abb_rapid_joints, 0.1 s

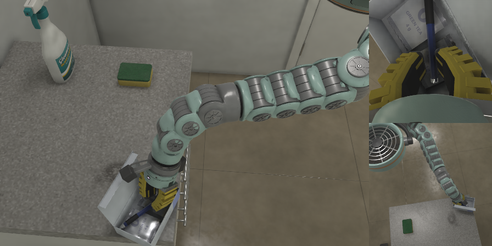R joints 36 23 20 4 31 -24 -32, 517 -472 917, 36 -21 -91, -68 -72 -10, 15. Torso joints 653. Camera 825 -377 1680, -56 -5 -83, -8 100 0
MoveAbsJ [35.7,23.1,20.5,4.3,31.0,-24.4,-32.3], vmax, fine, tool0;
g_MoveTo 14.8;
Set_torso [653.0];

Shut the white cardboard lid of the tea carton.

MoveAbsJ [29.6,21.1,24.5,7.4,35.4,-26.8,-28.8], vmax, fine, tool0;
g_MoveTo 43.9;
